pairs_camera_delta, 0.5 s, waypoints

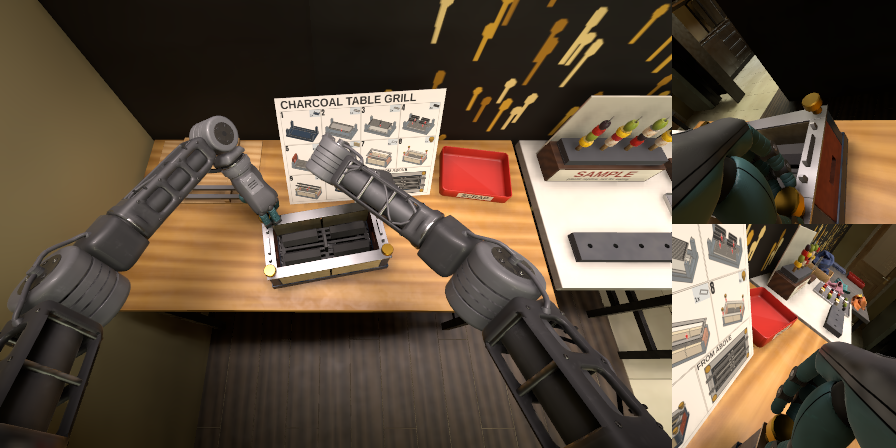R 96 -69 786, 3 39 92, 100 -9 1, 26, tips 14 25 124, 24 65 126, 6 67 125, -10 43 56. L -177 -18 765, 1 42 91, -73 -62 30, 25, tips 15 -26 124, 24 -66 125, 6 -66 125, -10 -43 56. Base. Head 1 66. Camera 824, 0 -41 -91

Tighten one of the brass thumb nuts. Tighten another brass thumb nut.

R: position x=+0 y=+4 z=+0 rotation rx=-0.9 ry=-22.3 rz=-50.3 grip=+7 thumb thumb_x=+1 thumb_y=-3 thumb_z=+0 index index_x=+0 index_y=+6 index_z=+0 middle middle_x=+1 middle_y=+4 middle_z=+0 ring ring_x=+0 ring_y=-2 ring_z=+9 | L: position x=+0 y=+1 z=+0 rotation rx=+0.2 ry=-21.7 rz=-49.8 grip=+6 thumb thumb_x=+0 thumb_y=+2 thumb_z=+0 index index_x=+0 index_y=-3 index_z=+0 middle middle_x=+1 middle_y=-4 middle_z=+0 ring ring_x=+0 ring_y=+2 ring_z=+7 | base forward=+0 left=+0 turn_left=+0.0 | head pan=+0.1 tilt=+0.0
